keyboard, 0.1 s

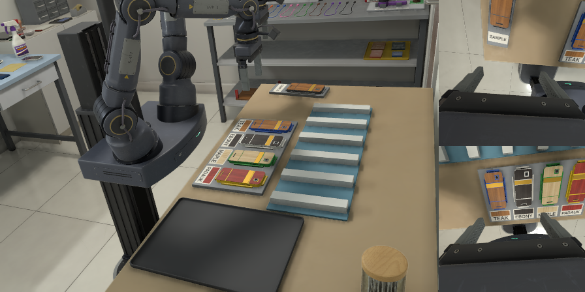R 34 501 1259, 1 100 0, -38 0 -92, 110. L 89 485 1591, 0 100 0, -38 0 -93, 110. Base. Camera 712, -7 50 86, 99 14 0

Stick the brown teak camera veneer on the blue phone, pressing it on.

R> r1 s1
